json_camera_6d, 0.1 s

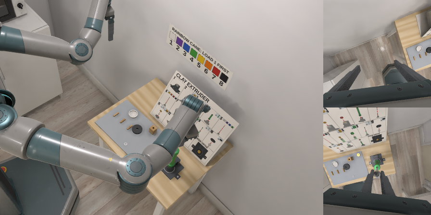R 76 144 1326, -13 57 81, 36 79 -50, 24. L -300 -409 1625, -14 57 81, 51 74 -43, 128. Base. Camera 1434, 13 -57 -81
{"right": {"position": [0.076, 0.144, 1.326], "rotation": [0.924, -0.223, 0.312, 0.359, 0.789, -0.498], "gripper": 0.024}, "left": {"position": [-0.300, -0.409, 1.625], "rotation": [0.847, -0.358, 0.393, 0.514, 0.739, -0.435], "gripper": 0.128}, "base": [0.000, 0.000, 0.000]}

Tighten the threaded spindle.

{"right": {"position": [0.076, 0.144, 1.326], "rotation": [0.923, -0.224, 0.312, 0.360, 0.789, -0.498], "gripper": 0.018}, "left": {"position": [-0.300, -0.409, 1.625], "rotation": [0.847, -0.359, 0.392, 0.514, 0.739, -0.435], "gripper": 0.128}, "base": [0.000, 0.000, 0.000]}
